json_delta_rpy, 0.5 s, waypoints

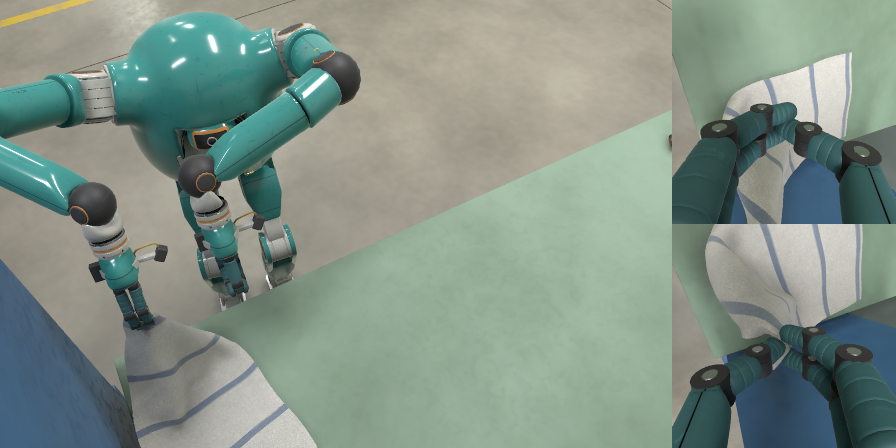R 589 -206 1028, 41 3 -91, 91 5 41, 0, tips 0 -7 146, 12 5 147, -12 5 147. L 578 -32 1021, 40 3 -92, 91 9 40, 0, tips 0 2 140, 12 2 144, -12 -4 147. Base. Camera 1186 2 1971, -58 15 -80, 30 95 -4

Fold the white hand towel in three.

{"right": {"position": {"x": 0.0, "y": 0.0, "z": 0.1}, "thumb": {"thumb_x": 0.0, "thumb_y": 30.2, "thumb_z": -19.9}, "index": {"index_x": 0.0, "index_y": -22.0, "index_z": -12.5}, "middle": {"middle_x": 0.0, "middle_y": -25.2, "middle_z": -14.7}}, "left": {"thumb": {"thumb_x": 0.0, "thumb_y": 5.3, "thumb_z": 2.3}, "index": {"index_x": 0.0, "index_y": -9.6, "index_z": 4.1}, "middle": {"middle_x": 0.0, "middle_y": 2.4, "middle_z": -0.9}}}
